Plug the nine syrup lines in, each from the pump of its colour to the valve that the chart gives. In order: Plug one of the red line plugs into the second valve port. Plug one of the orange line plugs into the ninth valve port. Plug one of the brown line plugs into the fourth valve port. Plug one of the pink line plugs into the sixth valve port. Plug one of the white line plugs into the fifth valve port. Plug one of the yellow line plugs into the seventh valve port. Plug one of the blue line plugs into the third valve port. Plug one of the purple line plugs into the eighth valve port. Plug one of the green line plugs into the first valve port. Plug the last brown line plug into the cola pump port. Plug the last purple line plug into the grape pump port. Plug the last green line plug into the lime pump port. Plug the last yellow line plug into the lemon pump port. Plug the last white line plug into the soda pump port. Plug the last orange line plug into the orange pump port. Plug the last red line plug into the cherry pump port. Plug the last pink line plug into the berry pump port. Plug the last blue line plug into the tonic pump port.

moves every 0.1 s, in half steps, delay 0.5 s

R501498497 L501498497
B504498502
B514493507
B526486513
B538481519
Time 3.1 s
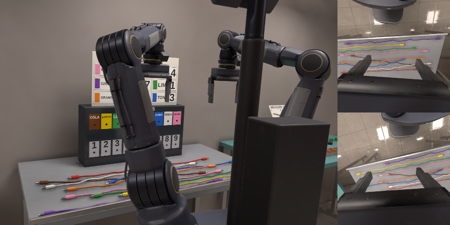C508 R552524522500600500407500462110e609488473 L483524501500600500407500462110e466487427

B546477523
B551474526
B551474526
B548476524
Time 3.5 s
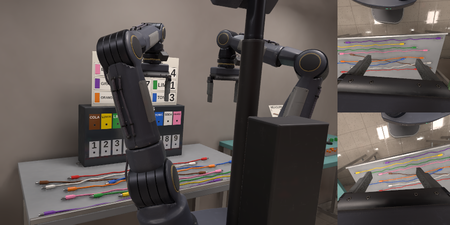C508 R551524526500600501408500461110e609488477 L482524503500600500408500461110e466487430

B542479521
B530485515
B519490510
hold
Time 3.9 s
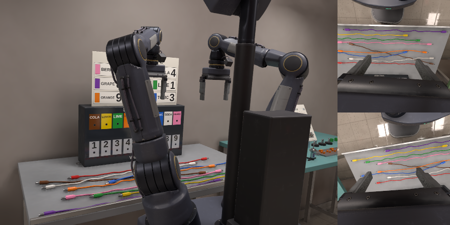C508 R545524553500600500411500454110e606488510 L478524526500600500411500454110e468487451

hold
hold
hold
hold
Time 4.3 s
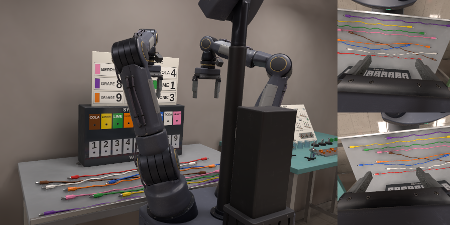C508 R540524569500600500414500449110e604488529 L474524538500600500414500449110e468487462

hold
hold
R504508507502508499492 L484508500502492504492
R503520519506516499485 L465518503501484506484
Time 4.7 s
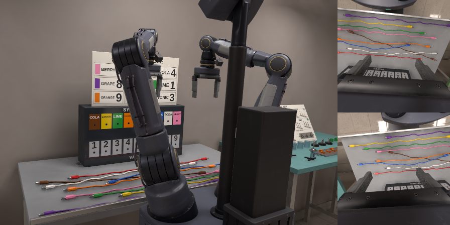C508 R540524568500600500414500449110e603488529 L474524537500600500414500449110e469487463

R504532529510522497500 L449526502502476508500
R509538534512528496477 L440532503504472512482
R508542536512530496500 L434538504505468513500
R509544538512532496482 L429542504503466514492
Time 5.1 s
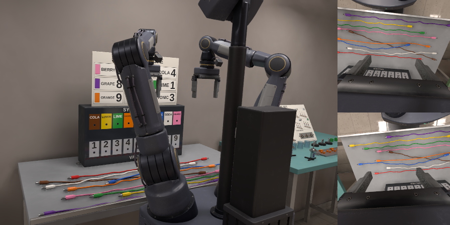C508 R540525570500600501413501451110e603488529 L473525538499600500415499447110e468487462

R511546537512534496500 L428544502503466514500
R511548537514534497492 L431544503505466513492
R512548535514534497500 L434546504506466515500
R512548535513532495492 L436548503504466516491
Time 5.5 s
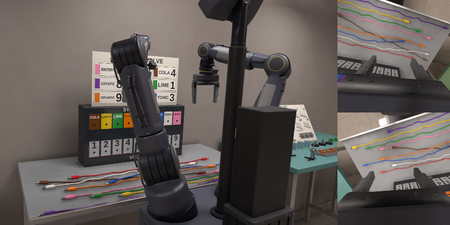C508 R541532576503600507406505467090e603488529 L462531539493600501425495434085e468487461

R513550532513532495500 L436550503503466514500
R512550530512534498493 L437550502505466513492
R513550529512534498500 L441552500505466513500
R514550526513532495492 L444552501505466513492
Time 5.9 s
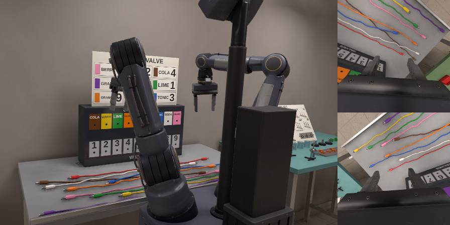C508 R543544586510598516401510496071e601488531 L445542540481598500449490415069e467487462

R516554525513532495500 L444558501504466516500
R515552524514532497492 L445560500504466516492
R516552521514532497500 L452560499505466513500
R516552517512534496493 L454560500505468513493
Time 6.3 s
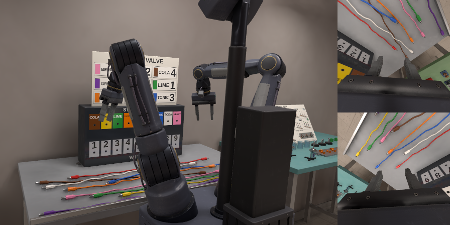C508 R545555593517596521403512522056e598488535 L431553540471596496474488404052e465488467

R518554513512534496500 L454564500505466513500
R518556513512532496496 L459566499505466513500
R518558508513532495500 L463568499503466514500
R519556506513534495500 L468568499503468514500
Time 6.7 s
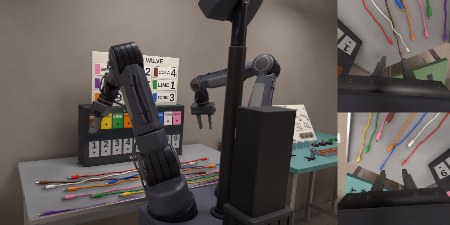C508 R549567599526593526412511546040e594488539 L419567541463592490502490401036e463490475

R519556501514534497500 L471566497505470513500
R518554499512532498500 L478560496504472512500
R518550495512530496500 L483552498503478510500
R517544493510526497500 L487544500503486505500
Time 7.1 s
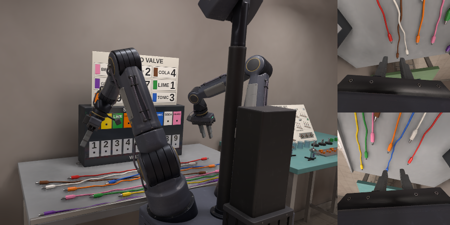C508 R552580602535590526427509568029e587490546 L409582541458589482528494404029e461494487

R515540490508522498500 L490538499
R513534491506514499500 L492530498501498502500
R511530492504508500500 L496516497
R509526491
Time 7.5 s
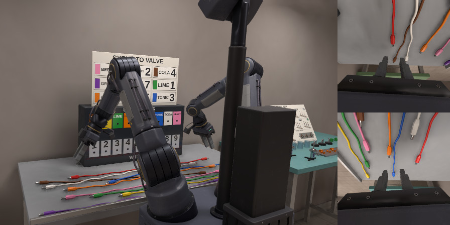C508 R556592603544586524446504584029e580492552 L404596541454585474548499412029e460500499

R506514494
R503504496
hold
hold
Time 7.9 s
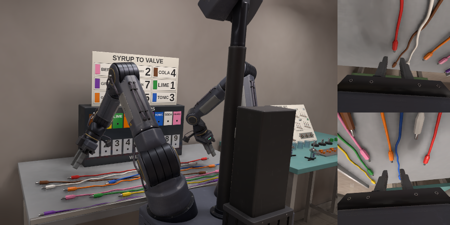C508 R559600601548585523457500590029e576494555 L402603541454585473551500414029e458503503

hold
hold
hold
L503496496
R502498499
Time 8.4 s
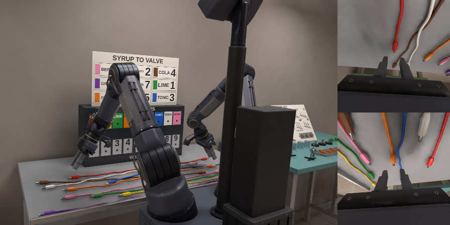C508 R559602600548585523457500590029e575495556 L402602541454585473551500414029e458503503

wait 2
R501498497
L502510499
L504528500
L504538500
L503540501
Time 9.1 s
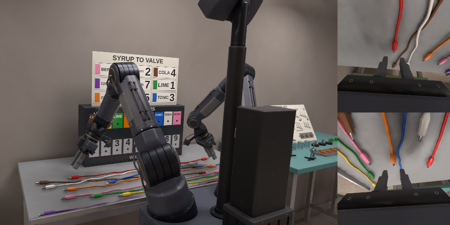C508 R559602600548585523457500590029e575495556 L402602540454585473551500414029e458502503

L502536499
L502526499
L502516499
hold
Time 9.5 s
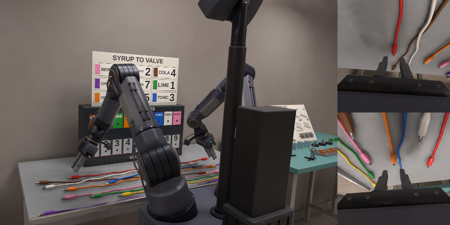C508 R559602600547585523457500590029e575495556 L402607541454585473551500414029e458505506

L501500497
hold
hold
L502498499499500498471
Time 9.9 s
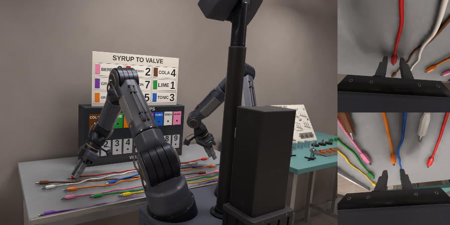C508 R559602600547585523457500590029e575495556 L403614541454585473551500414029e457508509

hold
hold
hold
hold
hold
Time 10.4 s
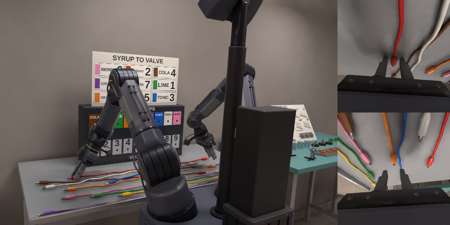C508 R559602600548585523457500590029e575495556 L403614541454585473551500414029e457508509

L499492498501504502500
L500478500501510502500
L504464503500518500500
L505458504500528500500
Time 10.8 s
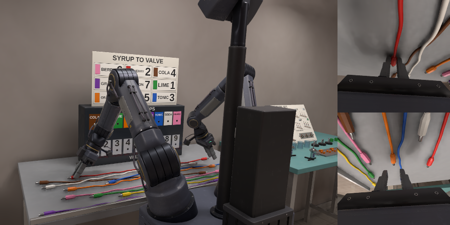C508 R559602600548585523457500590029e575495556 L403614541455585473551499414014e457508509

L506456508500534500500
L511454512500538500500
L516456517500538500500
L522460520500536500500
